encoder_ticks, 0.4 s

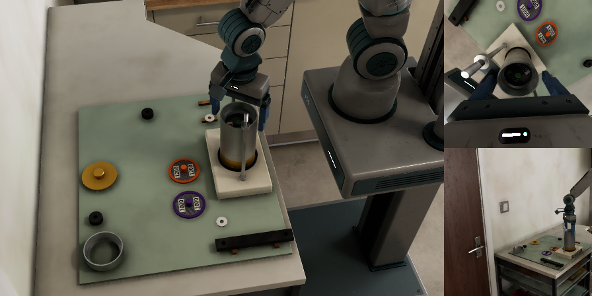R joints 9 4 24 133 -3 44 -36, 382 78 175, 0 -1 -100, 80 -60 0, 98. Torso joints 610. Base. Camera 580 893 1059, -13 -63 -76, -98 19 0
2150,2098,2316,3557,2015,2545,1635,98,610,0,0,2048

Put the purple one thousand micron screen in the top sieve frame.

2158,2075,2308,3466,2031,2657,1606,98,610,0,0,2048
